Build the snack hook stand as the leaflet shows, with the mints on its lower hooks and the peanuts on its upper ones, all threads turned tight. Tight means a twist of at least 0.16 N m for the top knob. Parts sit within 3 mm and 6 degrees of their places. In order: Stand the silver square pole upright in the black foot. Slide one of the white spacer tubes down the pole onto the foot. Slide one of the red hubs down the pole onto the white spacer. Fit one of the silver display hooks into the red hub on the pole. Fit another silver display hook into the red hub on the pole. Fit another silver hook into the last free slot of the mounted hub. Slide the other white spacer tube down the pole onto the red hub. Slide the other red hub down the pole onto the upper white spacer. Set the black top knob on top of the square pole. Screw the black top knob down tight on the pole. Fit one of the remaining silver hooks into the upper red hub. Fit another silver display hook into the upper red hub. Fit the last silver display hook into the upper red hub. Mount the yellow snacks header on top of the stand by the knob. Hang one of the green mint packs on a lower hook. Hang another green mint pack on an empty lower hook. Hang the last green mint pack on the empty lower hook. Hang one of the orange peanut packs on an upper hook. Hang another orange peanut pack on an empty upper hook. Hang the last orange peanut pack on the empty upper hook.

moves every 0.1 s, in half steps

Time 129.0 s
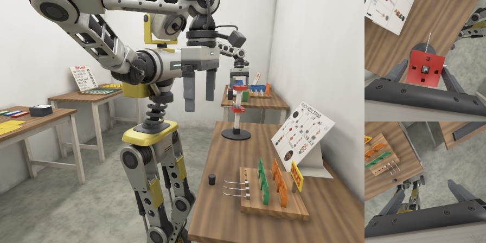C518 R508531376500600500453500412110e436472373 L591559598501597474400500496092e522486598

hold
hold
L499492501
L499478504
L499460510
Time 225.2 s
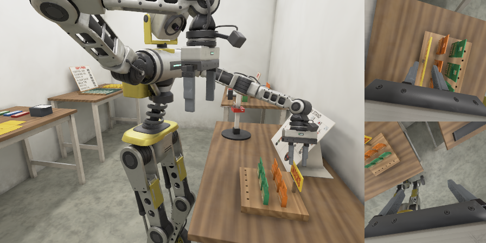C518 R508531376500600500453500412110e436472373 L605605431492594467403500523034e572540510

L497542486
L497532489
L498524493
L500516494
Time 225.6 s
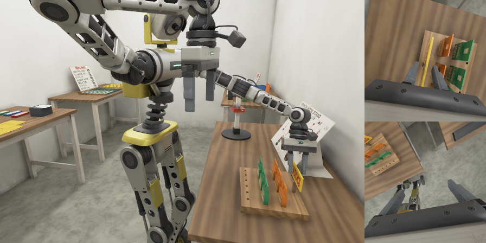C518 R508531376500600500453500412110e436472373 L605612429492594467403500523034e569543505

L499510496
hold
hold
L501500501500500500495
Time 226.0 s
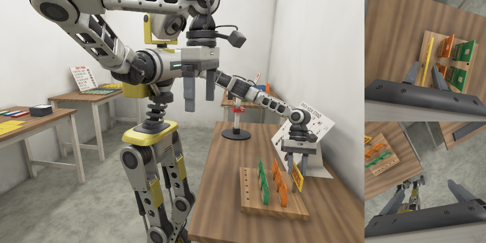C518 R508531376500600500453500412110e436472373 L605612428492594466403500524034e569544504

hold
L500500500500498500495
hold
L500500500500500500495
